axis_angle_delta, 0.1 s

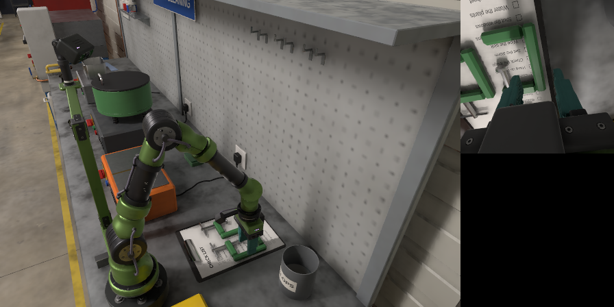R 338 -41 61, 0 0 -100, -6 -100 0, 46. Camera -38 -599 826, 41 73 -54, 88 -48 1

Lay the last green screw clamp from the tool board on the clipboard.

position: 0.0 0.0 4.7; rotation: -0.07 0.97 -0.22 0.1
